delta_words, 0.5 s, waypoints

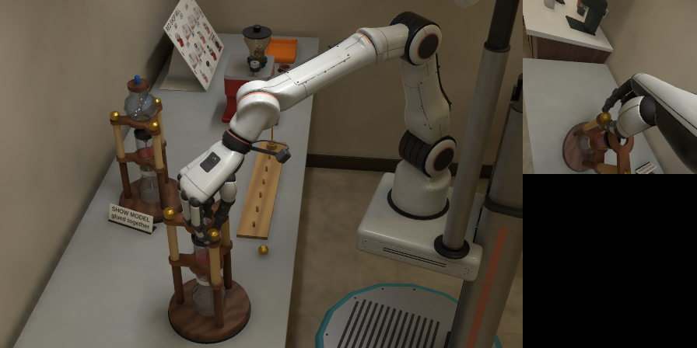R -111 914 1045, -1 100 0, -83 -1 -55, 3, tips 9 49 176, 33 85 179, 9 63 99, -14 59 88, -31 58 79. Base. Camera 1244, 0 59 81, 100 1 0

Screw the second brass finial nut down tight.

R away 1 tipaway 0 close 3t514506497i490492497m500500500r500500500l500500500 B500500500
